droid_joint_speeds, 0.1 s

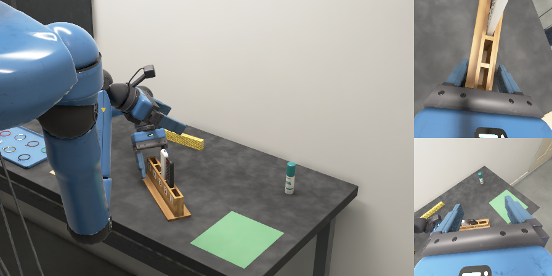R joints -35 14 139 -53 -109 -152, 488 -133 314, 72 -41 -56, -50 -86 -2, 94. L joints -7 49 33 31 -96 65, 618 38 38, -28 -48 -83, -86 51 0, 65. Torso joints 655. Camera -702 -1115 1073, 71 52 -47, 60 -80 2

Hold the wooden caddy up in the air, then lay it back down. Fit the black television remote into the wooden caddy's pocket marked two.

[0.00, 0.00, 0.00, 0.00, 0.00, 0.00, 0.00, 0.13, 0.05, 0.34, 0.00, -0.41, 0.10, 0.00, 0.000]
